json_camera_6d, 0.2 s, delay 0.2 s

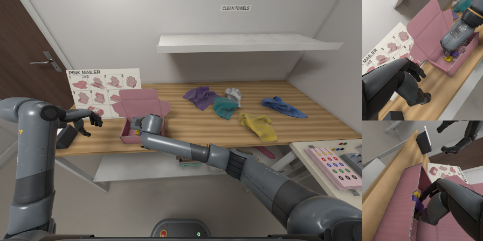R -213 44 675, 2 21 98, -97 -25 8, 14, tips 16 23 123, 25 63 125, 6 44 67, -13 41 59. L -397 38 545, 1 70 72, -26 69 -67, 42, tips 17 -17 123, 26 -76 124, 6 -76 125, -15 -76 121. Base. Head 0 46. Camera 563, 0 -70 -72
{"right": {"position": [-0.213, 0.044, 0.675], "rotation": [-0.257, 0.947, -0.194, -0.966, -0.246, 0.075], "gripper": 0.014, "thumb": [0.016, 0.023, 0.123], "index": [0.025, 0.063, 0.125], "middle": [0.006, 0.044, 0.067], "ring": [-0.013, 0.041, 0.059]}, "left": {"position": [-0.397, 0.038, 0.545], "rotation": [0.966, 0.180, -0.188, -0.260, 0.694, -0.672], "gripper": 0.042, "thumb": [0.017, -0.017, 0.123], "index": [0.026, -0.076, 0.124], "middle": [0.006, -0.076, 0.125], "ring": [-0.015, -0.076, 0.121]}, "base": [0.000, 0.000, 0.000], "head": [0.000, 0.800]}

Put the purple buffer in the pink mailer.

{"right": {"position": [-0.213, 0.045, 0.676], "rotation": [-0.255, 0.947, -0.195, -0.967, -0.245, 0.077], "gripper": 0.016, "thumb": [0.016, 0.021, 0.123], "index": [0.025, 0.065, 0.125], "middle": [0.006, 0.044, 0.067], "ring": [-0.014, 0.042, 0.059]}, "left": {"position": [-0.397, 0.038, 0.546], "rotation": [0.966, 0.180, -0.188, -0.260, 0.694, -0.672], "gripper": 0.043, "thumb": [0.016, -0.017, 0.123], "index": [0.027, -0.077, 0.124], "middle": [0.006, -0.076, 0.125], "ring": [-0.016, -0.076, 0.121]}, "base": [0.000, 0.000, 0.000], "head": [-0.002, 0.801]}
